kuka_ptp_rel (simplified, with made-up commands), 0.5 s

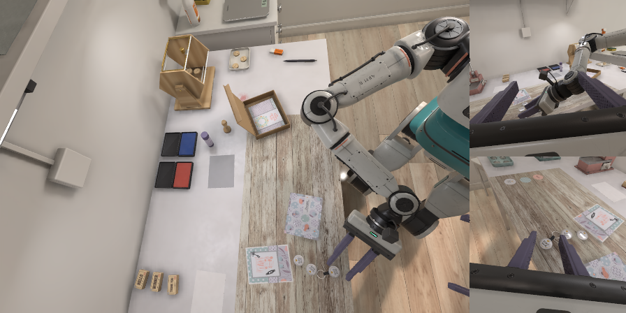R joints 81 22 -105 110 -161 75 97, 567 -22 45, 81 12 -58, 15 -99 0, 47. L joints 4 42 1 139 -85 49 -27, 392 76 252, 41 -91 -8, -91 -41 4, 128. Torso joints 251. Camera 653 -155 826, -11 -41 -91, -74 64 -20

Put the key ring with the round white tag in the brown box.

R: PTP_REL {A1 -0.15, A2 -2.19, A3 -3.90, A4 -5.20, A5 -1.71, A6 -3.84, A7 3.00}
R: GRIP(44.5)
L: PTP_REL {A1 0.15, A2 0.05, A3 -0.01, A4 0.03, A5 -0.04, A6 0.01, A7 0.20}
